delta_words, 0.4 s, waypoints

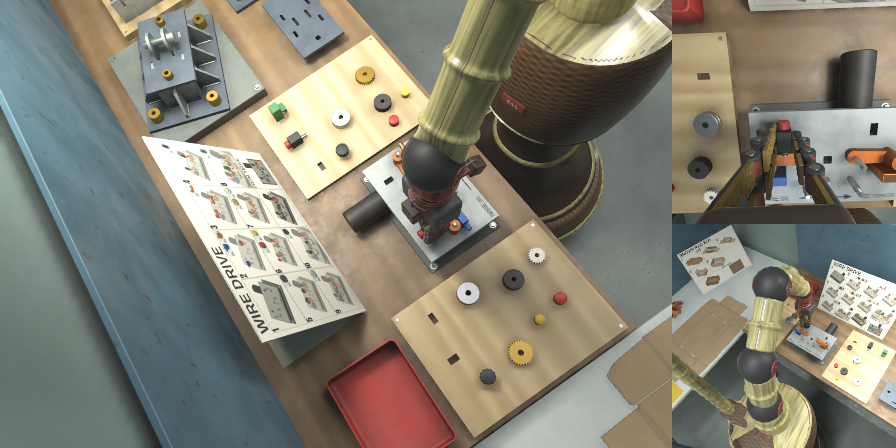R 29 927 294, 0 100 0, -56 0 83, 19. Camera 1007, -15 94 31, 99 15 0

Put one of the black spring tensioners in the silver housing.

R down 8 tipaway 0 close 9
